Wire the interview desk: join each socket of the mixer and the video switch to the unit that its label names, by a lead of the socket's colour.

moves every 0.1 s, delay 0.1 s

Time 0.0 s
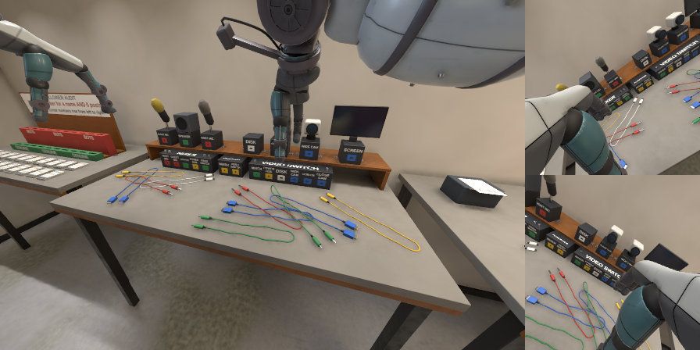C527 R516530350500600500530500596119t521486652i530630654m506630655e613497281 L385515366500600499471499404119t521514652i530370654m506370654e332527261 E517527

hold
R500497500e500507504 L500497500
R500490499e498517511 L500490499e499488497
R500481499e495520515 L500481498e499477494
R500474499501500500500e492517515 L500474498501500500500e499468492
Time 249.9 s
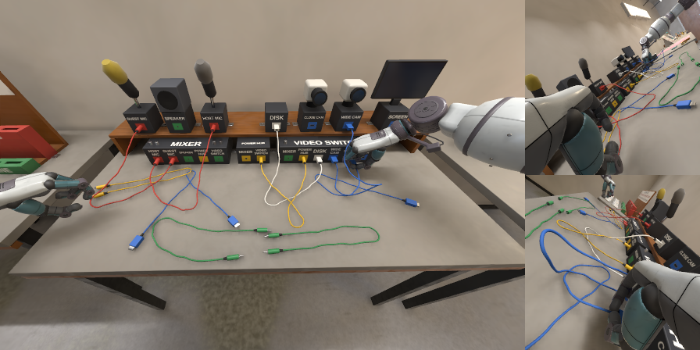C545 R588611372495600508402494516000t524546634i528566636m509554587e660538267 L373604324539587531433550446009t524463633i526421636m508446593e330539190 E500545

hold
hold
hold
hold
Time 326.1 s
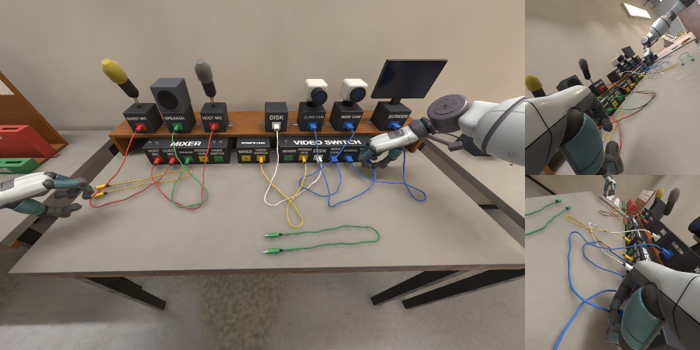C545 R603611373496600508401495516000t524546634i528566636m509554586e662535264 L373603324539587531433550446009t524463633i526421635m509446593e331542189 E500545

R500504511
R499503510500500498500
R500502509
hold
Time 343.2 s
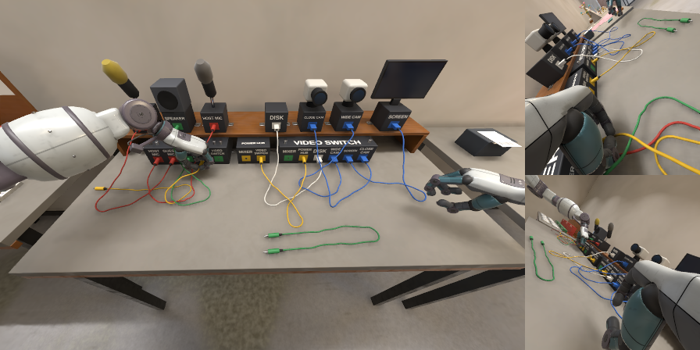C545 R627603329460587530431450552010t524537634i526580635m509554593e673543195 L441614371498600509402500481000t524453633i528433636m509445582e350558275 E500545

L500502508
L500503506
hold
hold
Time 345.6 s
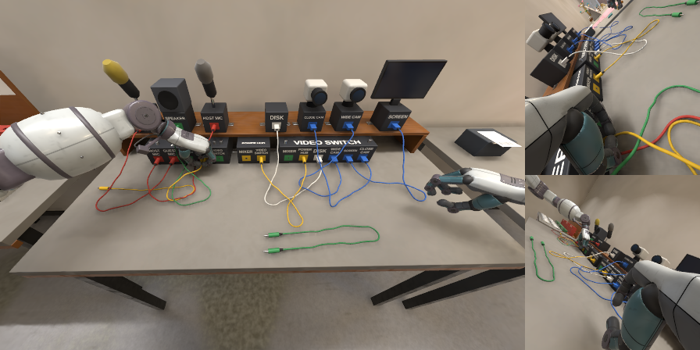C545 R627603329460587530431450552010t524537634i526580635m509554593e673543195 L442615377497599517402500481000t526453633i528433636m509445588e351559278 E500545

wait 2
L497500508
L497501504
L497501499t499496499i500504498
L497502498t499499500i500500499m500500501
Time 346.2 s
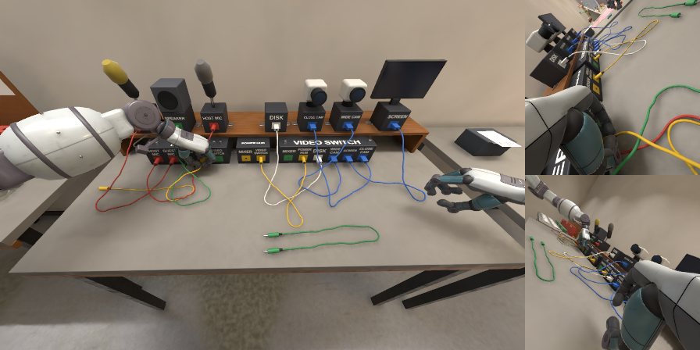C545 R627603329460587530431450552010t524537634i526580635m509554593e673543195 L441614377497599517402500482000t526453633i528433636m509445588e351559277 E500545

Lt499505500i499494499m500500503
Lt499509501i498490499m500500505
Lt499510501i498490500
Lt500506500
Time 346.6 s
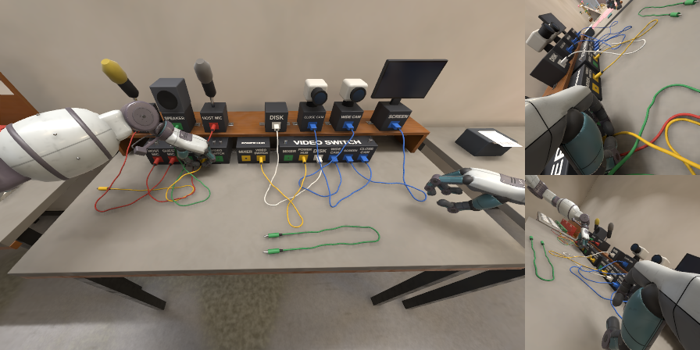C545 R627603329460587530431450552010t524537634i526580635m509554593e673543194 L441615376497598517402500481000t524457633i527427635m509446591e350559276 E500545

hold
hold
L500498499
L500488495
L500477488
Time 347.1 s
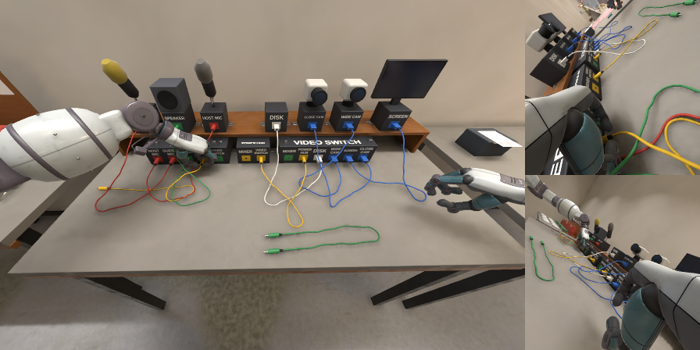C545 R627603329460587530431450552010t524537634i526580635m509554593e673543194 L441615376497598517402500481008t524462633i526421636m509445593e350559275 E500545

L500471476
L500472464e483484477
L496475454499498500500e478482467
L490478450499496500500t500501501i500499500e477482461
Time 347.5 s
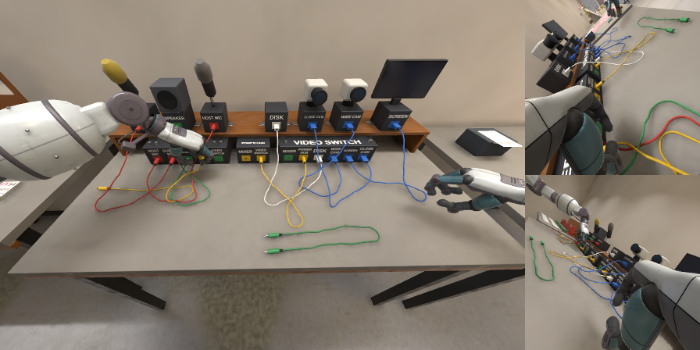C545 R627603329460587530431450552010t524537634i526580635m509554593e673543194 L441605367497598517402500481008t524462633i526421636m509445593e346555270 E500545

L478482453498492499500t500502500i500498499e475483452
L465483461497487499500t500502500
L454483470497483499500i500499500
L449485476497481499500
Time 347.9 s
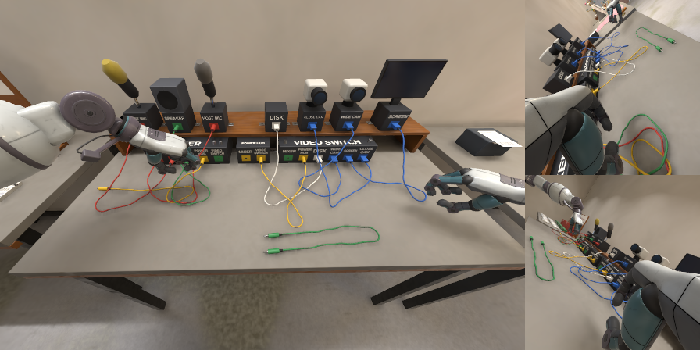C545 R627603329460587530431450552010t524537634i526580635m509554593e673543194 L435598351496599516404500473010t524463633i526420635m509445593e336547252 E500545

L447486480497480498500
L446486481496480498500
L446487484497480498500
L446489487497480498500
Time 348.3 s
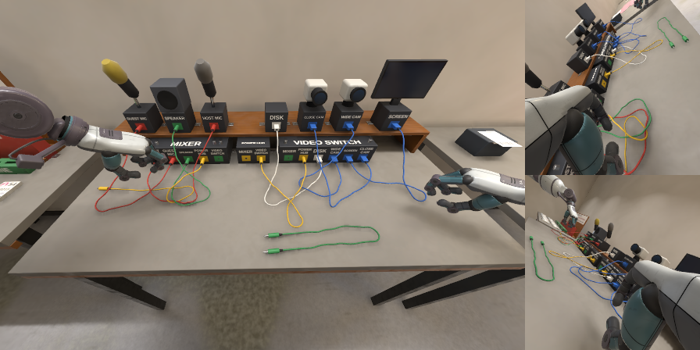C545 R627603329460587530431450552010t524537634i526580635m509554593e673543194 L412591340494599510416500446011t524464633i526419635m509445593e330540229 E500545

L447491492497480498500
L448494497497480498500
L450499504498479498500
L450505509499479498500
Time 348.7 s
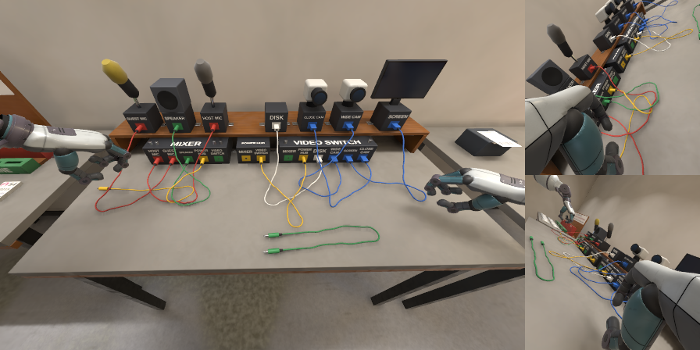C545 R627603329460587530431450552010t524537634i526580635m509554593e673543195 L391587336495600505434500425011t524464633i526419635m509445593e329534213 E500545

L451513511499480498500e499500489
L451520511498480498500
L453527512499480498500
L457534512499481498500
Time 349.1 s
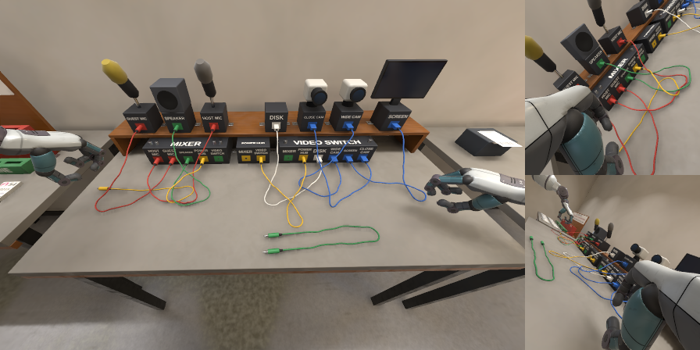C545 R627603329460587530431450552010t524537634i526580635m509554593e673543195 L371591340498600501458500409011t524464633i526419635m509445593e329533208 E500545

L471538511500486499500
L487538510500491500500
L502535509
L508529508
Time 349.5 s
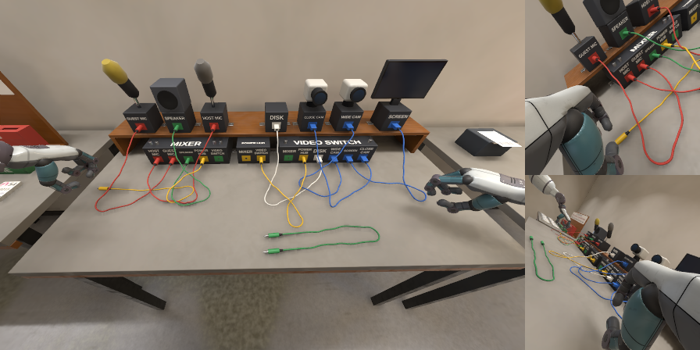C545 R627603329460587530431450552010t524537634i526580635m509554593e673543194 L358605343500600499478499402011t524464633i526419635m509445593e329533209 E500545

L507516504501500500500
L504507501
hold
hold
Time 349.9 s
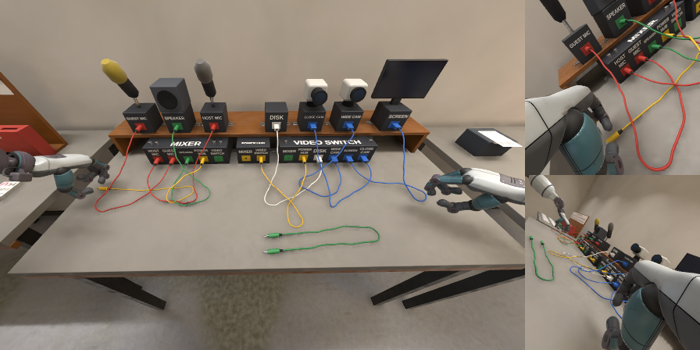C545 R627603329460587530431450552010t524537634i526580635m509554593e673543194 L360613345500600500479500402011t524464633i526419635m509445593e328535212 E500545

hold
L505505506
L510510512500499500500
L512515513
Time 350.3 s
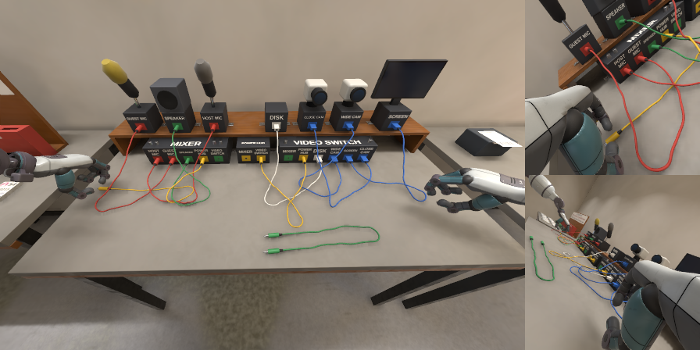C545 R627603329460587530431450552010t524537634i526580635m509554593e673543195 L361613346500600500479500402011t524464633i526419635m509445593e328535213 E500545

L510516510
L506516505
L502514502
L500509500
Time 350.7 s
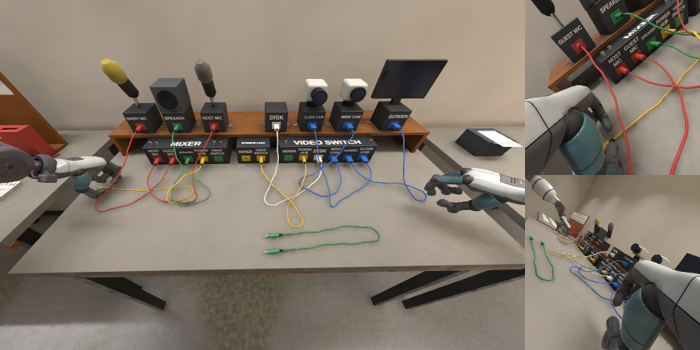C545 R627603329460587530431450552010t524537634i526580635m509554593e673543194 L365620350500600500480500402011t524464633i526419635m509445593e329538218 E500545

hold
hold
Lt500498500i500501501
Lt500495500i500504501
hold
